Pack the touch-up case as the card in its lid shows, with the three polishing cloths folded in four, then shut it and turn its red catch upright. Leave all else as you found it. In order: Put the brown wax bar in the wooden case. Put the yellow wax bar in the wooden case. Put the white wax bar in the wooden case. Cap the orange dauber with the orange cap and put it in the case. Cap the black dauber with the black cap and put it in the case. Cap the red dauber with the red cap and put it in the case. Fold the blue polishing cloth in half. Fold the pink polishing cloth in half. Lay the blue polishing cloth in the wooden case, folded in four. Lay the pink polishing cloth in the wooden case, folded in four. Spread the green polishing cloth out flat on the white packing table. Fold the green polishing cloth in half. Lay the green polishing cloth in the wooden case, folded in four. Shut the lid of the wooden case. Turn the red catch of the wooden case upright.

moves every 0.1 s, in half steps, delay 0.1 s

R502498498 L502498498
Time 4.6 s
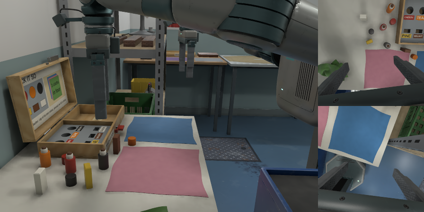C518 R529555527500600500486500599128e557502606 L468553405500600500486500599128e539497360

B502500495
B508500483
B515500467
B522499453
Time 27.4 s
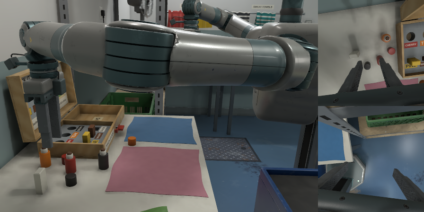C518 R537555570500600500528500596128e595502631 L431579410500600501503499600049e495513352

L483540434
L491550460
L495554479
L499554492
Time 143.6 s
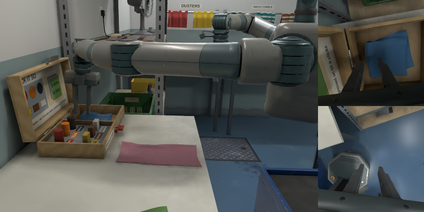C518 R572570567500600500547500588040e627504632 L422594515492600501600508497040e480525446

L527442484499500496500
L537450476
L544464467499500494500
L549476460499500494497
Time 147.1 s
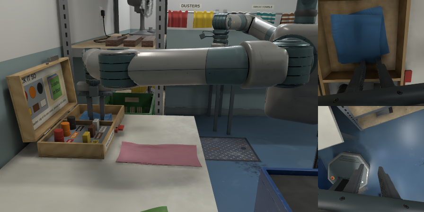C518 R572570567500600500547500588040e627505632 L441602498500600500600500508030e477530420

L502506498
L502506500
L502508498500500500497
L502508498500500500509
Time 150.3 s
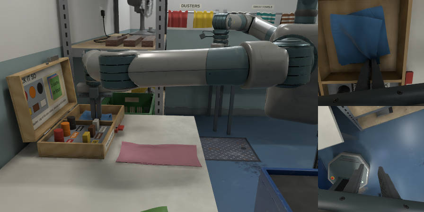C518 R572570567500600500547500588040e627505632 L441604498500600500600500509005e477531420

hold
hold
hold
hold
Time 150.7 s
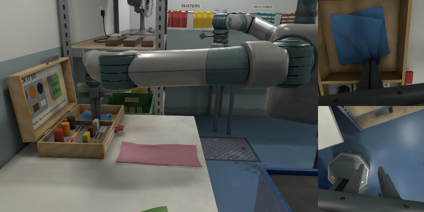C518 R572570567500600500547500588040e627505632 L441604498500600501600500509001e477531420

L502500498
L502496500
L504492503498498500500
L505488505498496500500
L507488509498492500500
L509490510500488500500
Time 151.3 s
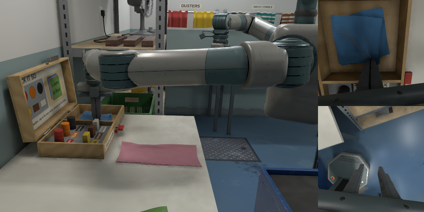C518 R571570567500600500547500588040e627505632 L442603498500600500600500510001e477531421

L508492512500486500500
L508496513500484500500
L508498513500484500500
L510498514500484500500
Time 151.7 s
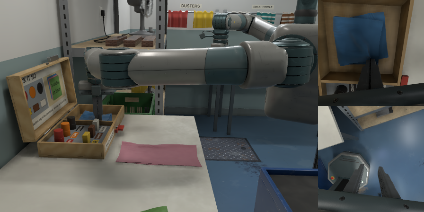C518 R572570567500600500547500588040e627505632 L443602501500600499598500518001e477530423

L510498514500484500500
L510498512500484500500
L507498509
hold
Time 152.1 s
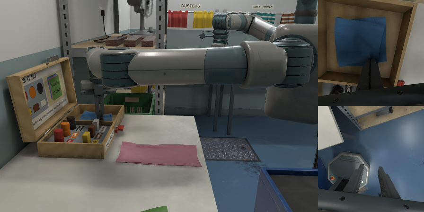C518 R572570567500600500547500588040e627505632 L444602503500600499597500525001e477530424

hold
hold
hold
L502498498502500500510
L502498498502500500508
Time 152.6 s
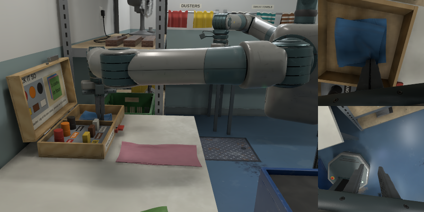C518 R572570567500600500547500588040e627505632 L444602503500600499596500527001e477531425

hold
L502498498500500500500
hold
hold
L502498498500500500511
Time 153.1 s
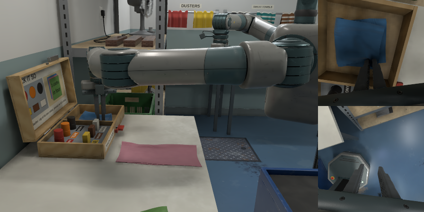C518 R572570567500600500547500588040e627505632 L444602503500600500596500527009e477531425

hold
L504494499500500500513
L504490499
L504482499
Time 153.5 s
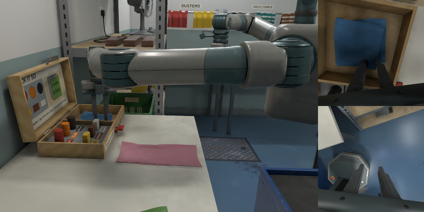C518 R572570567500600500547500588040e627505632 L444602503500600500596500527028e477531425

L502472498
L502472498
L502478498
hold
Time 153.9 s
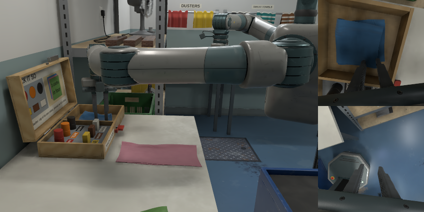C518 R572570567500600500547500588040e627505632 L444599503500600500596500527028e477529425

hold
hold
L500498498
hold
L501498494500504500495e500492502
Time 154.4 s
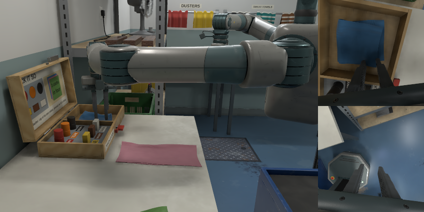C518 R572570567500600500547500588040e627505632 L445597503500600500596500527028e477529425

Re498504502 L502498486500512500500e499494492
L501498480502520500494
L500500474502526500500
L499502471502528500495
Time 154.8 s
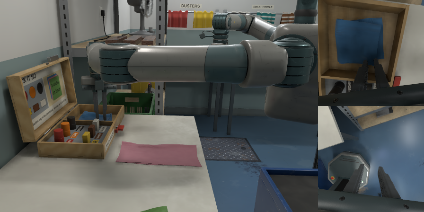C518 R572570567500600500547500588040e626505632 L445597501500600500598500519017e477528422

L501502472500528500500
L502500478500522500500
L501498484500514500500
hold
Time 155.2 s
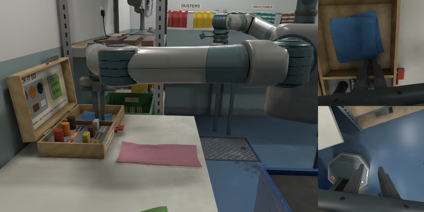C518 R572570567500600500547500588040e626505632 L444598498500600500600500506012e477528419

hold
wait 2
L502506498500500500503
L502512500500500502496
L504518501
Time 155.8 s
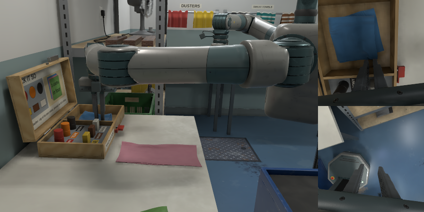C518 R572570567500600500547500588040e626505632 L444598497500600500600500505015e477528418

L504520501500500502494
L504520501500500500497
L504518499500500500497
L502512498
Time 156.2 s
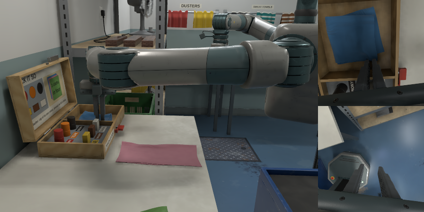C518 R572570567500600500547500588040e626505632 L445601497500600500600500505005e477530418

hold
hold
hold
hold
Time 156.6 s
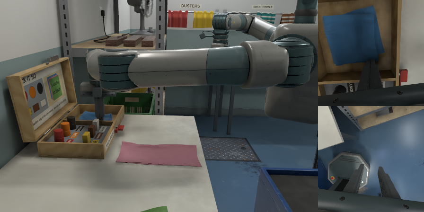C518 R572570567500600500547500588040e626505632 L445603497500600500600500505000e477531418

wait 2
L502500498
L502502498
L502504498
L502504498
L500504498
L500504498
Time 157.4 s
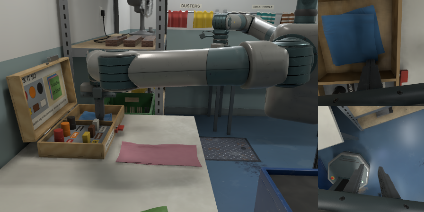C518 R572570567500600500547500588040e626505632 L445604497500600500600500505000e477531418

L500506498
L502504498
L504504499
L506502501
L510502502
L514504502
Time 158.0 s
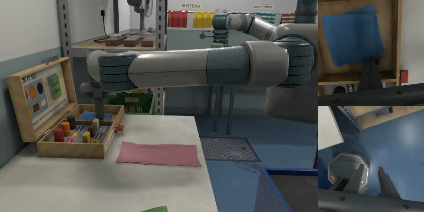C518 R572570567500600500547500588040e626505632 L445604497499600500600501505000e477531418

L516502503
L518502503
L518502503
L518504503
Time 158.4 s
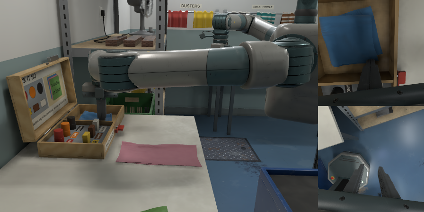C518 R572570567500600500547500588040e626505632 L447604498499600500600501505000e477531418

L516504503
L516502503
L514502502
hold
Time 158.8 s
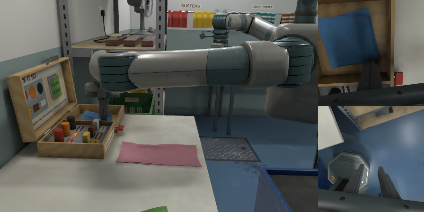C518 R572570567500600500547500588040e626505632 L449604499499600500600501505000e477531418

hold
hold
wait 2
L506486499500502498508
L506470499500504498510
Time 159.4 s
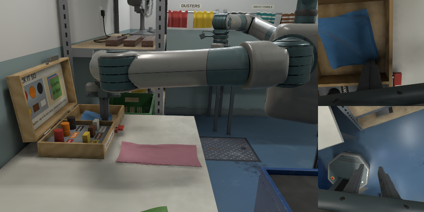C518 R572570567500600500547500588040e626505632 L449604499499600500600501505000e477531418

L504452501
L502442500500504500503
L502436498500504500500
L502434498500504500504
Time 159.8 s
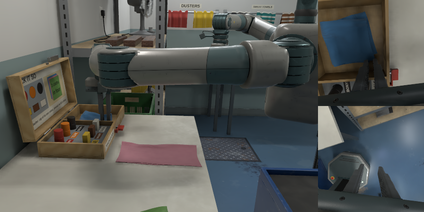C518 R572570567500600500547500588040e626505632 L450596499500600500600500503013e477528418

L502436498500504498500
L502436498500504498503e501462506
Re498498500 L502440498500504500500e501466508
L502446498500504500500
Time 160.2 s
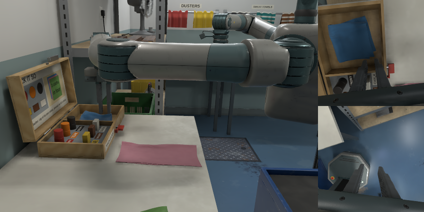C518 R572570567500600500547500588040e626505632 L450588499501600500600499501020e477524418

L502460498
hold
hold
hold
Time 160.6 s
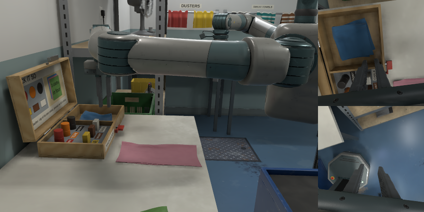C518 R572570567500600500547500588040e626505632 L450582499500600500600500500020e477520418

hold
L493510495500502500494
L485522493
L475534490500504500493
L471542489500504500495
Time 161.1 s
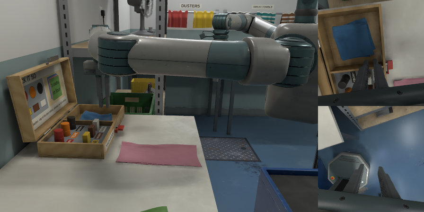C518 R572570567500600500547500588040e627505632 L449583499501600500600499499014e477521418

L471546489500504502497
L475546490500504502497
L483546491
L491546494
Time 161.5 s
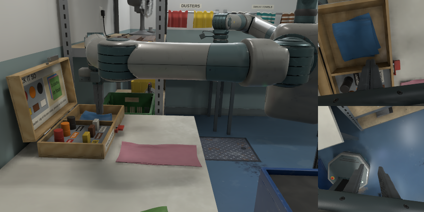C518 R571570567500600500547500588040e627505632 L444591497500600500600500497000e477526419

L497546495
L498546498
L502544498e501522504
L502540498e501518504
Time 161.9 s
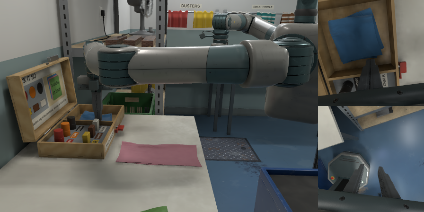C518 R572570567500600500547500588040e627504632 L443598497500600500600500496000e477530419

L502528498e501512504
hold
hold
hold
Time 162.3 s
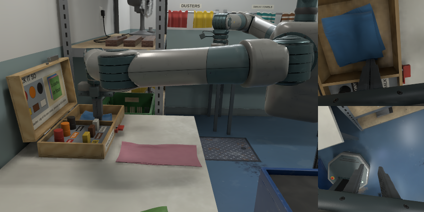C518 R572570567500600500547500588040e626504632 L443603496500600500600500496000e477531419

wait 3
L500502498
hold
L502504498
L502504500
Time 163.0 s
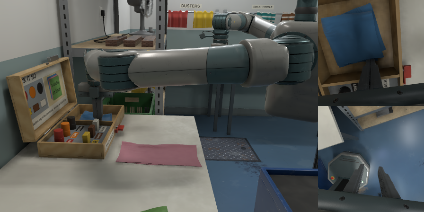C518 R572570567500600500547500588040e626504632 L443603496500600500600500496000e478531418

L502506500
hold
L502506498
L506506499
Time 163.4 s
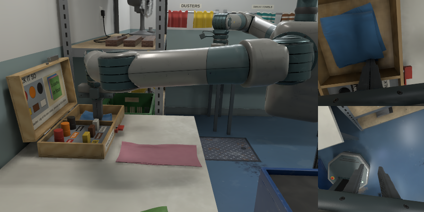C518 R572570567500600500547500588040e626504632 L443604497500600500600500496000e478532419

L509504497
L512504498
L514504498
L517504497
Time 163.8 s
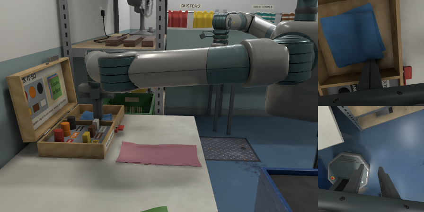C518 R571570567500600500547500588040e626504632 L444604497500600500600500497000e478532418

L519502497
L519504497
L517504497
L517504497
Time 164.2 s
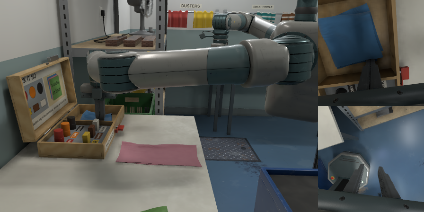C518 R572570567500600500547500588040e626504632 L446604497499600500600501496000e478532417

L517504497
hold
hold
hold
